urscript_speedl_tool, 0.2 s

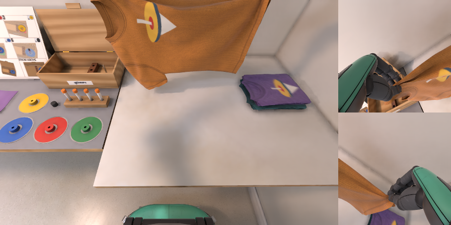R 250 102 484, 1 100 6, 0 -6 100, 0, tips 15 44 124, 22 51 126, 4 50 126, -12 47 122, -28 49 110. L -148 102 483, 0 100 5, 1 5 -100, 2, tips 13 -36 125, 22 -53 126, 3 -52 126, -13 -48 122, -27 -49 109. Base. Head 0 45. Camera 478, 0 79 61, 100 0 0

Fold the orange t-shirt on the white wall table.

speedl(in_tool([0.000, -0.014, 0.019, 0.00, 0.00, 0.00]), a=5) # right
rq_move(255) # right
set_thumb([0.000, 0.000, 0.000]) # right
set_index([0.000, 0.000, 0.000]) # right
set_middle([0.000, 0.000, 0.000]) # right
set_ring([0.000, 0.000, 0.000]) # right
set_little([0.000, 0.000, 0.000]) # right
speedl(in_tool([-0.002, 0.014, 0.020, 0.00, 0.00, 0.00]), a=5) # left
rq_move(255) # left
set_thumb([0.000, 0.000, 0.000]) # left
set_index([0.000, 0.000, 0.000]) # left
set_middle([0.000, 0.000, 0.000]) # left
set_ring([0.000, 0.000, 0.000]) # left
set_little([0.000, 0.000, 0.000]) # left
set_base([0.000, 0.000, 0.00])
set_head([0.00, 0.00])
